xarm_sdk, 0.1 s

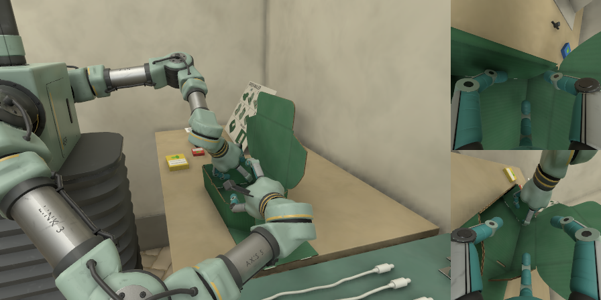R 521 -132 111, 8 98 -18, 86 3 51, 90, tips 0 -51 147, 47 27 147, -46 27 147. L 556 65 62, 53 45 -72, 46 56 69, 67, tips 0 41 144, 36 -22 144, -35 -20 143. Base. Camera 287 -734 441, 26 90 -34, 96 -28 -3
right.set_servo_cartesian([520.9, -132.0, 110.7, 109.1, -57.4, 159.3])
right.set_gripper_position(536)
right.move_thumb(0.0, -51.2, 146.9)
right.move_index(47.0, 27.1, 146.5)
right.move_middle(-45.5, 27.1, 147.2)
left.set_servo_cartesian([555.9, 64.6, 61.5, 136.4, 5.2, 135.5])
left.set_gripper_position(398)
left.move_thumb(0.0, 41.3, 143.6)
left.move_index(35.5, -21.7, 143.6)
left.move_middle(-35.5, -20.4, 143.0)
base.move(0.0, 0.0, 0.0)

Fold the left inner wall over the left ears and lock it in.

right.set_servo_cartesian([521.4, -132.1, 105.0, 108.6, -56.9, 159.9])
right.set_gripper_position(561)
right.move_thumb(0.0, -54.9, 146.8)
right.move_index(47.1, 26.9, 146.5)
right.move_middle(-47.6, 27.0, 146.9)
left.set_servo_cartesian([553.9, 76.2, 69.0, 132.2, 8.3, 156.5])
left.set_gripper_position(401)
left.move_thumb(0.0, 41.6, 143.6)
left.move_index(36.6, -20.4, 143.6)
left.move_middle(-35.7, -19.8, 143.2)
base.move(0.1, 0.0, 0.0)
